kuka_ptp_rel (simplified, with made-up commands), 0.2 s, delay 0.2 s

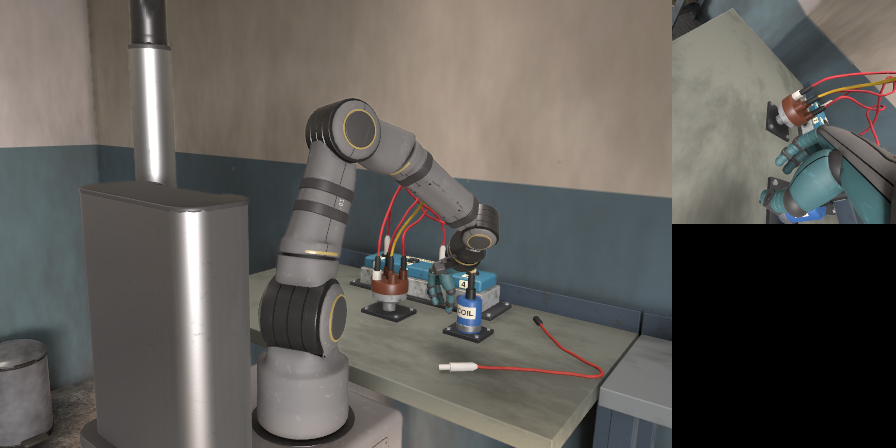R joints -20 15 -38 116 -116 -55 61, 470 6 95, 14 1 -99, 50 86 8, 30, tips 13 18 105, 18 60 105, 3 61 105. Torso joints 518. Base. Camera -478 -504 463, 75 63 -19, 64 -77 1

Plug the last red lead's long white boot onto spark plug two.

PTP_REL {A1 3.58, A2 2.83, A3 -1.97, A4 -1.13, A5 -1.48, A6 -4.26, A7 2.50}
